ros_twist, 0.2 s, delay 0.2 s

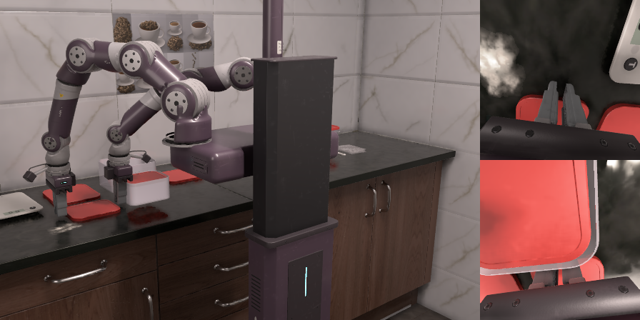R 419 235 871, 8 0 -100, -100 1 -8, 13. L 420 427 873, 9 0 -100, 100 -1 9, 13. Base. Camera -1079 869 1411, 78 -58 -25, -60 -80 0

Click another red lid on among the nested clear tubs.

right_twist: {linear: {x: -0.003, y: 0.025, z: 0.000}, angular: {x: 0.00, y: 0.00, z: 0.00}}
right_gripper: {position: 0.013}
left_twist: {linear: {x: 0.001, y: -0.027, z: -0.003}, angular: {x: 0.00, y: 0.00, z: 0.00}}
left_gripper: {position: 0.013}
cmd_vel: {linear: {x: 0.000, y: 0.000}, angular: {z: 0.00}}
